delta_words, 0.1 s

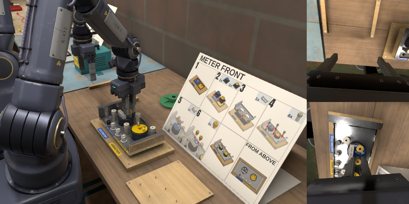R -83 505 847, 0 100 0, 71 0 70, 16. L -257 444 1032, 0 100 0, 53 0 -85, 110. Base. Camera 595, 0 49 87, 100 0 0

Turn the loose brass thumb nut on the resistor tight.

R left 2 down 2 cw 29 close 16 L right 0 B500500500
